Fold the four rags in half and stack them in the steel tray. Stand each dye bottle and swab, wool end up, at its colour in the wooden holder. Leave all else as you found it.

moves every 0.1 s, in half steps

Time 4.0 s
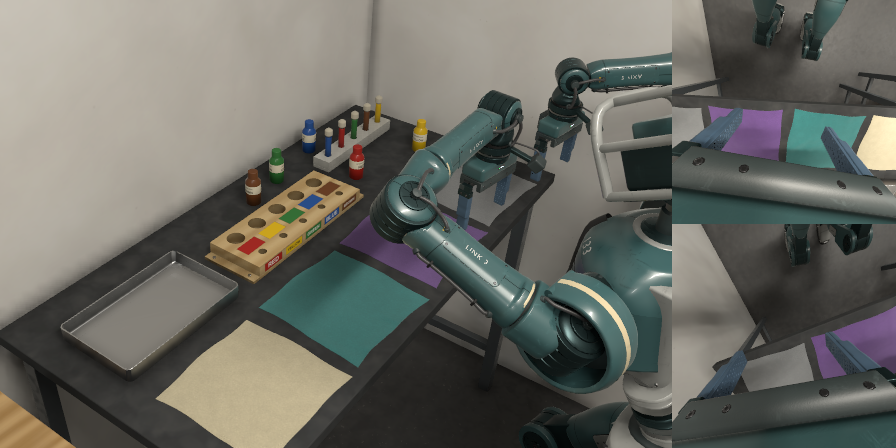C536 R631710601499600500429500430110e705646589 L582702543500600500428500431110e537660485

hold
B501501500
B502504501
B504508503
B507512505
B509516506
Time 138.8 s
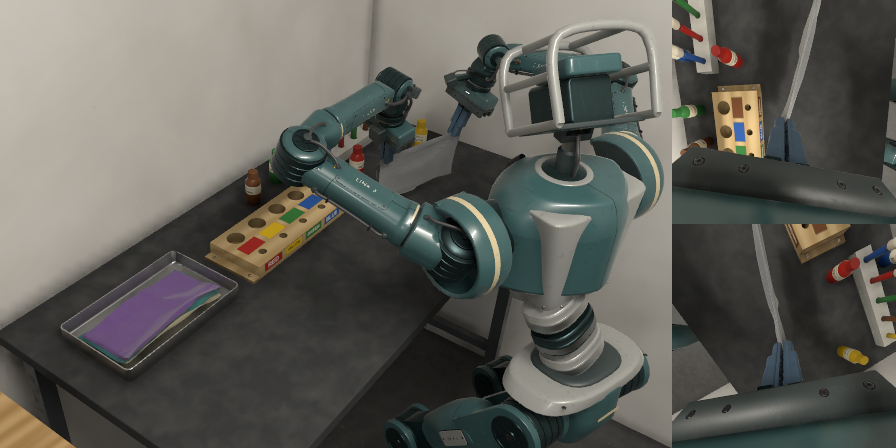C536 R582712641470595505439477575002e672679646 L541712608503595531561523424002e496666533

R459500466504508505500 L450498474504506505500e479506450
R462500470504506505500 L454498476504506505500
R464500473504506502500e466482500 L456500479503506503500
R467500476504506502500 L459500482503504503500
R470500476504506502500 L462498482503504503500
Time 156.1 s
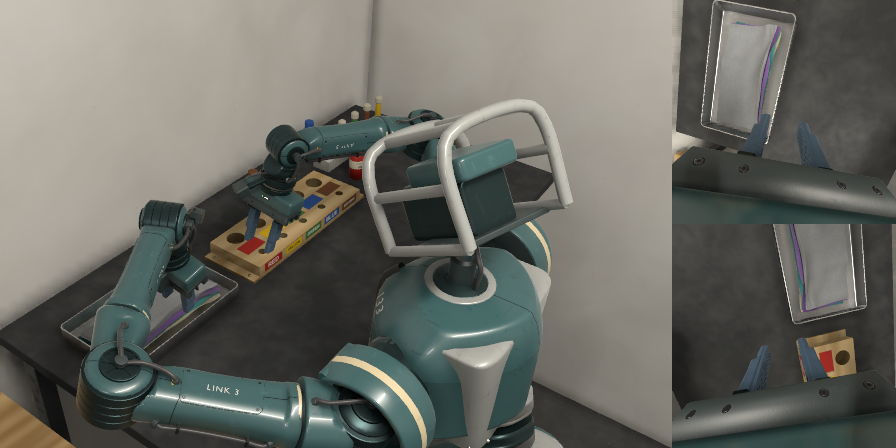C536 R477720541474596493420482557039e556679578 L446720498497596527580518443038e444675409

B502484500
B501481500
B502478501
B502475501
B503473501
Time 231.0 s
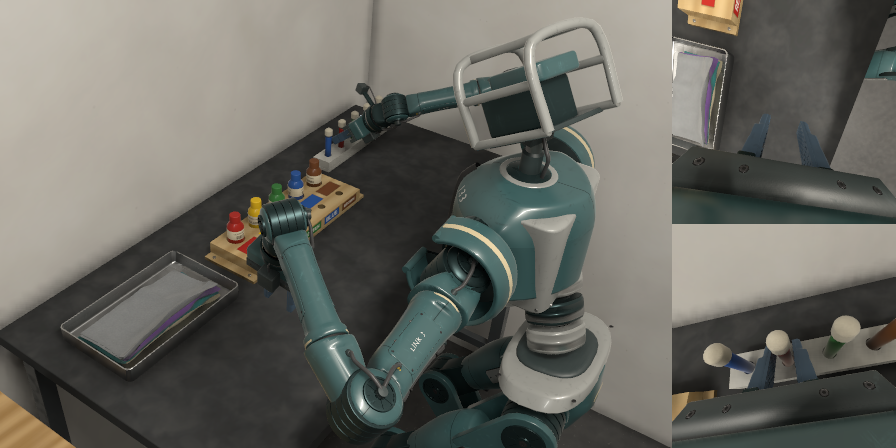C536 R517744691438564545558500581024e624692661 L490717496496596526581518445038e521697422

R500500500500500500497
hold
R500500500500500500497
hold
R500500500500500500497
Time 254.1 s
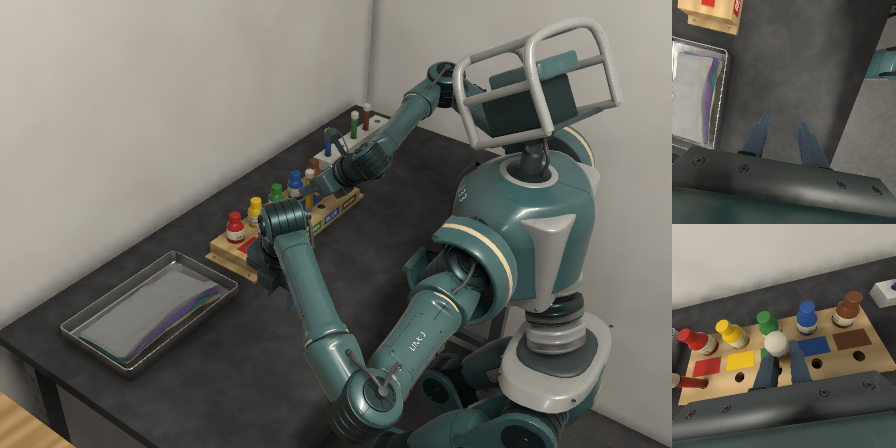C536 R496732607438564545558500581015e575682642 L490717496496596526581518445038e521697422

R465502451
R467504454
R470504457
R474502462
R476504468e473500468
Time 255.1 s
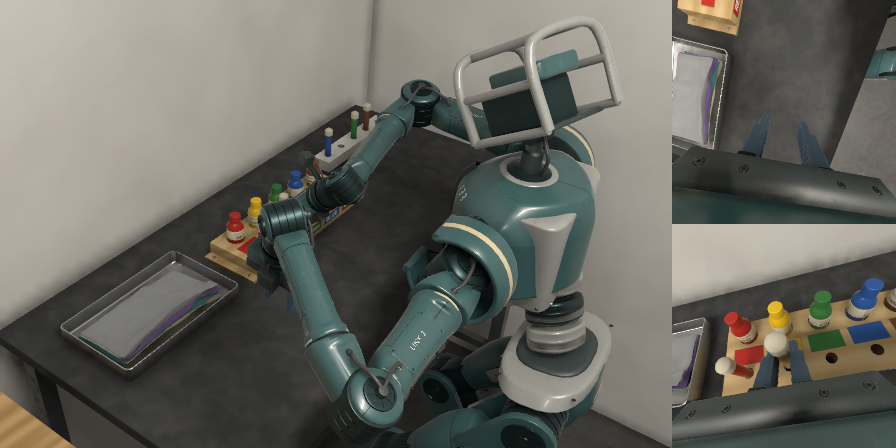C536 R483735588438564544558500581015e559685625 L490717496496596526581518445038e522697421

R497502497
hold
hold
R500502500
R500504500
R500506500
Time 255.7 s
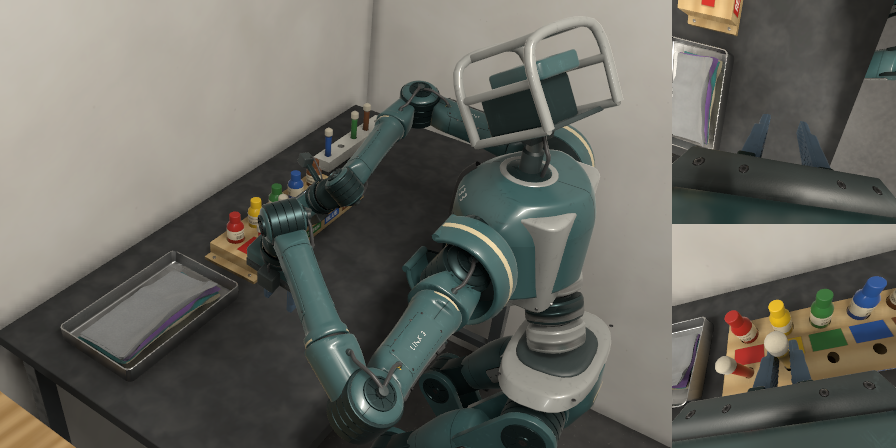C536 R483736588437564544558500581015e559686624 L490717496496596526581518445038e522697421

R499506498
R499506498
R500508500
R500508500
R500506500
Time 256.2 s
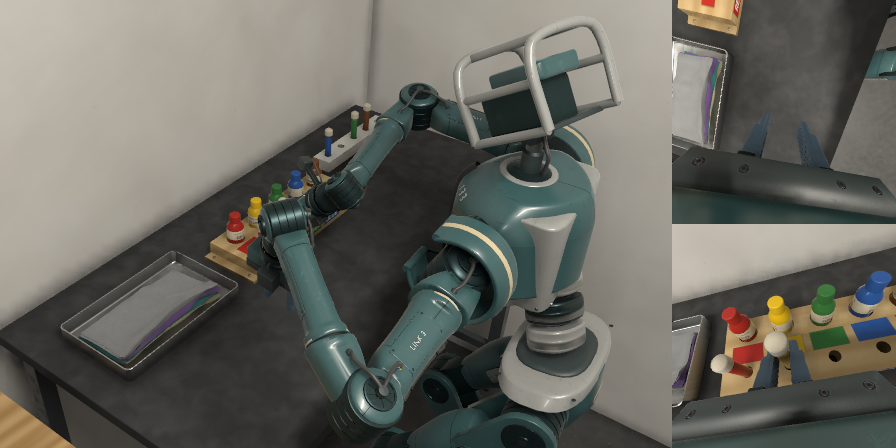C536 R483738588438564544558500581015e559687624 L490717496496596526581518445038e522697421

R500506500
R500508500
hold
hold
hold
R500504500
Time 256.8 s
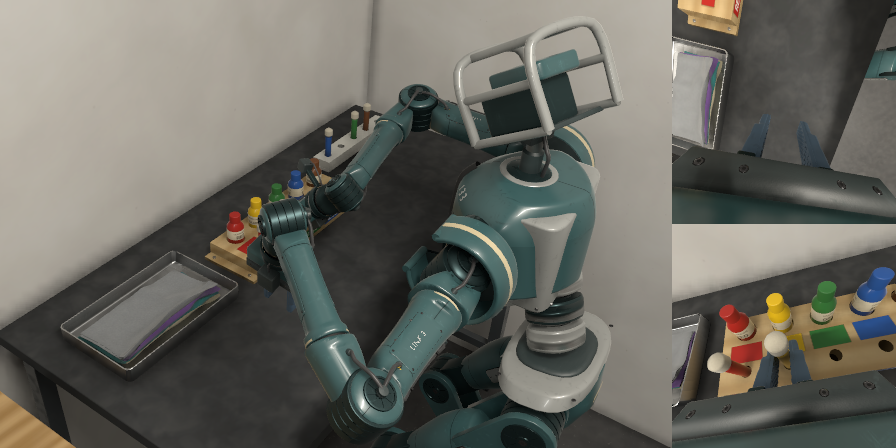C536 R483739588438564544558500581015e558688624 L490717496496596526581518445038e522697421

R500512500
R500518500
R502520499
R502518499
R500514500
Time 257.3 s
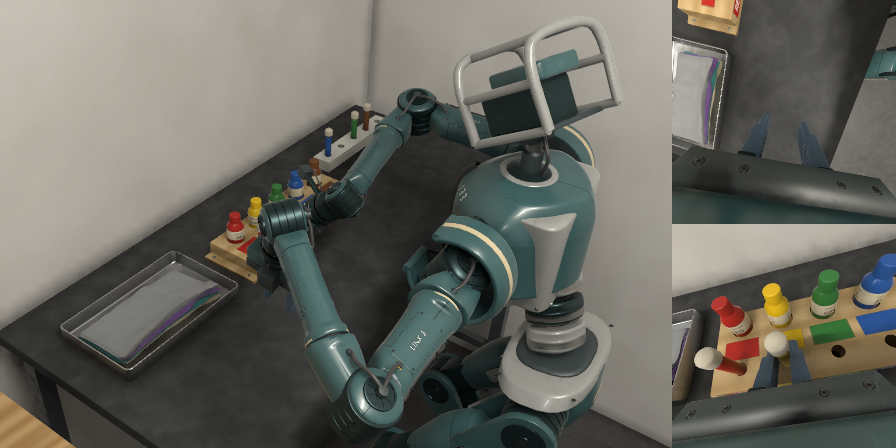C536 R483744588438564544558500581015e558690624 L490717496496596526581518445038e522697421

R500508500
hold
R500502500502500499500
hold
R500502500500500500521
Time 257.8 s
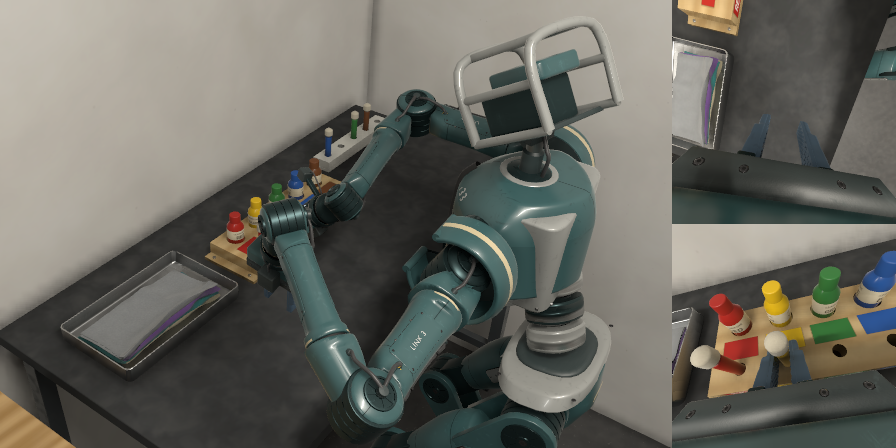C536 R483744588438564545558500581015e558691623 L490717496496596526581518445038e522697421

hold
hold
R501498502
hold
hold
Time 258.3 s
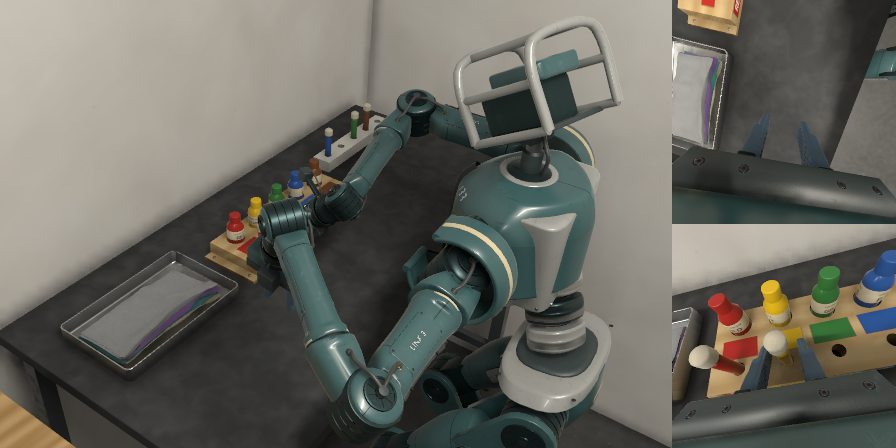C536 R483744588437564545558500581036e558691624 L490717496496596526581518445038e522697421

hold
hold
hold
R508492494
R514482486
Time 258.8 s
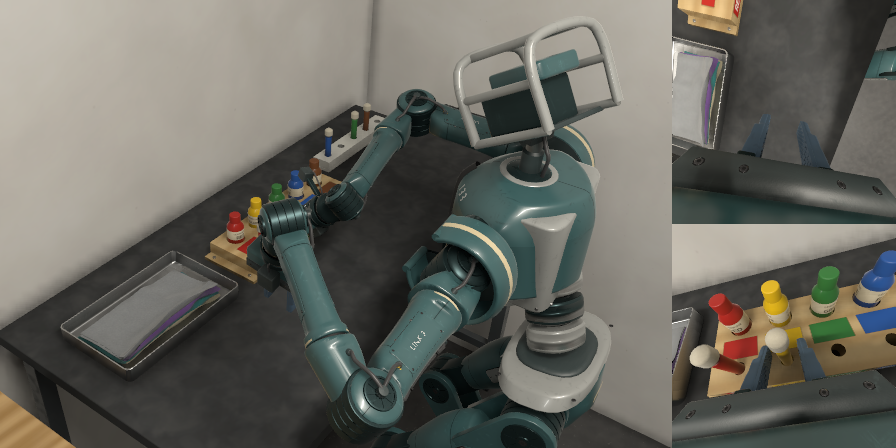C536 R484744588437564545558500581036e558690624 L490717496496596526581518445038e522697421

R520476483
R526474484
R533472486e504476502
R538470492
R537474510
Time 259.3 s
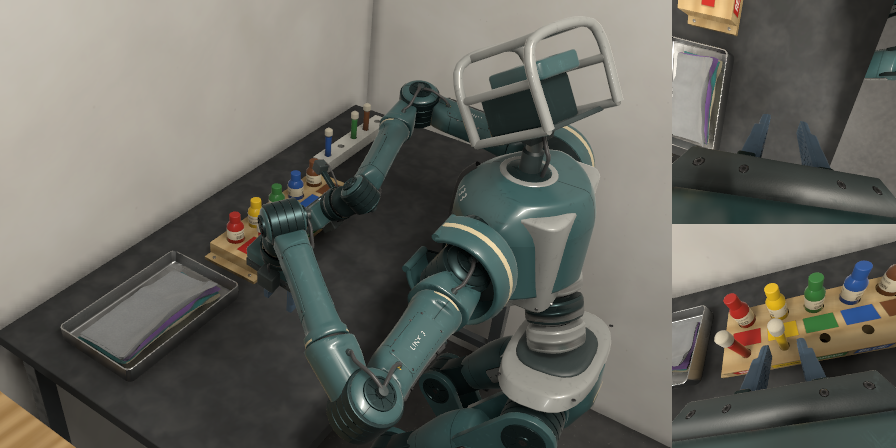C536 R492736584437564545558500581036e559685625 L490717496496596526581518445038e522697422

R534480531
R532484551
R534488566
R535490580499502498500
R537492589
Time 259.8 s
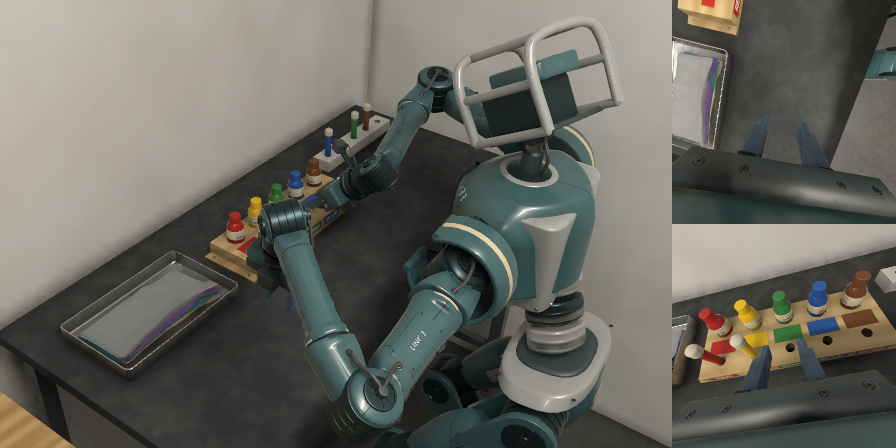C536 R502732599438564545558500581036e571682639 L490717496496596526581518445038e522697421

R537496589e578488560
R536496584
R535496583
R535498583
R535498583
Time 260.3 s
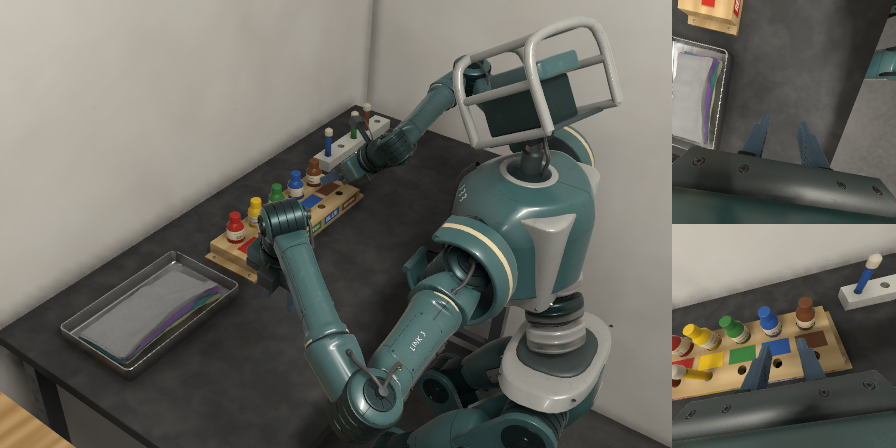C536 R511731623438564545559500581036e594682654 L490717496496596526581518445038e522697422

R535498583e588502531
R535498583
R532498582
R532500582
R534500584
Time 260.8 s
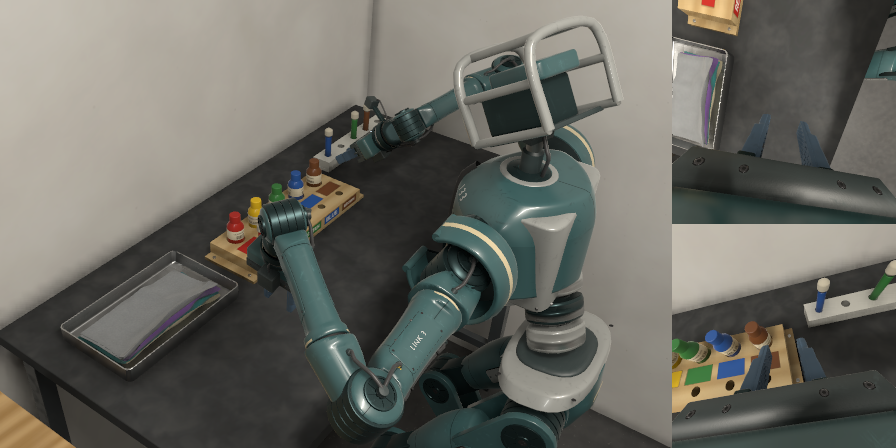C536 R521730646438564545559500581036e618684660 L490717496496596526581518445038e522697421

R532500585e571506501
R531500584502500499500
R529498585
R532502585
R531504584
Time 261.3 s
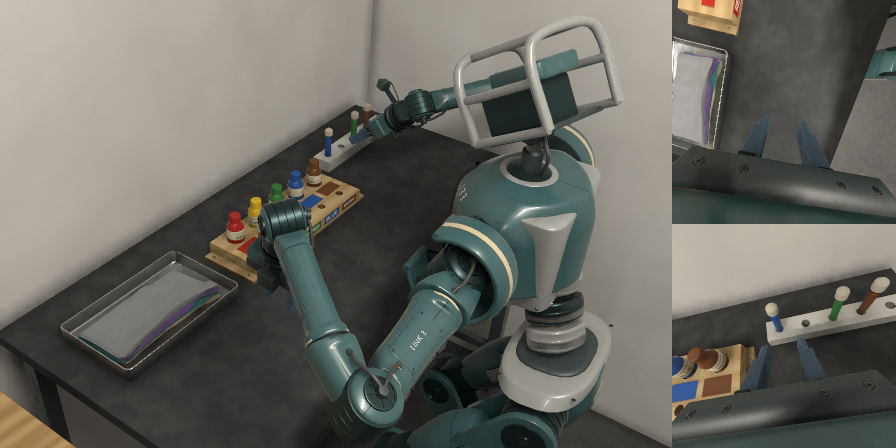C536 R529730670438564545558499581036e636687660 L490717496496596526581518445038e522697421

R530504579
R523506572
R517508564
R509508555
R502510546e493494501
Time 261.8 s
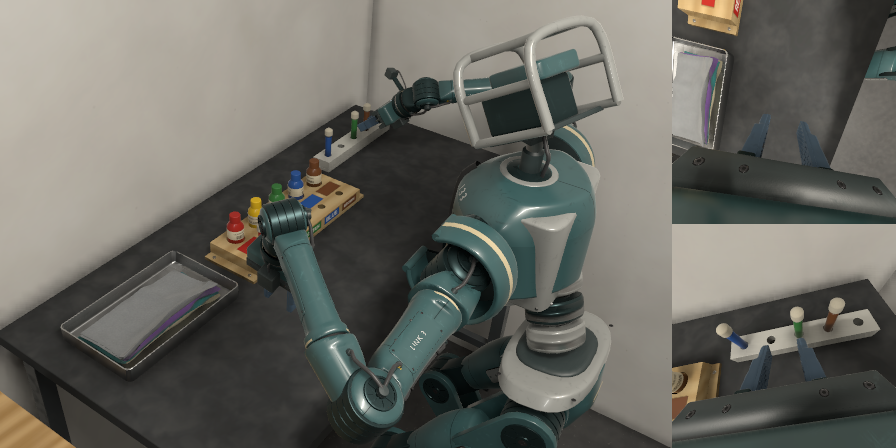C536 R535732689438564545559500581036e643690659 L490717496496596526581518445038e522697421

R494516536
R490518532500500500500
R491522526
R490518522
R495512512
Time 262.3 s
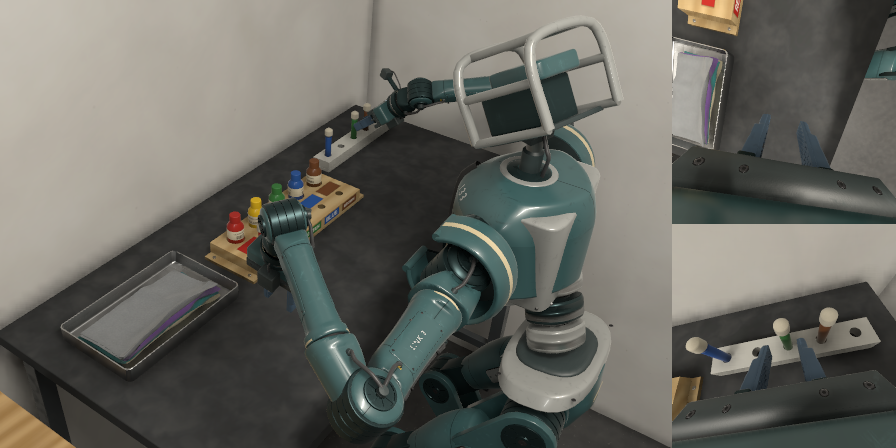C536 R532737698438564545559500581036e639690660 L490717496496596526581518445038e522697421

hold
hold
hold
hold
R494504502
R490508506
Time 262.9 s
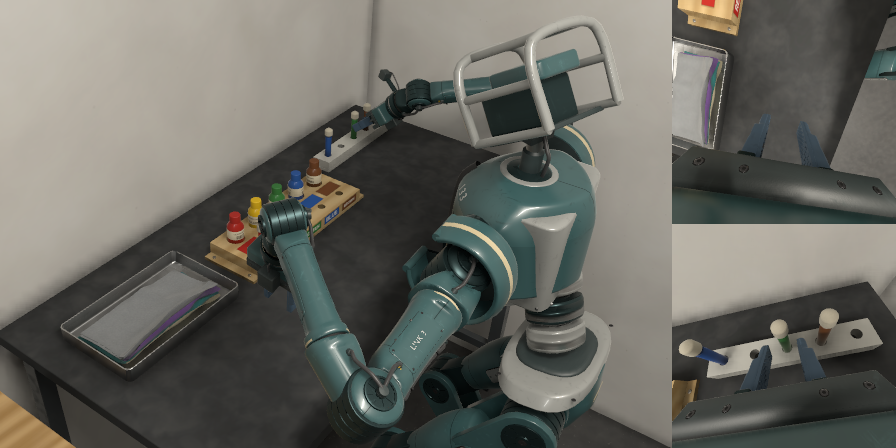C536 R531738699438564545559500581036e638690660 L490717496496596526581518445038e522697421

R485514510
R483518511
R482520513
R483518514
R486514512
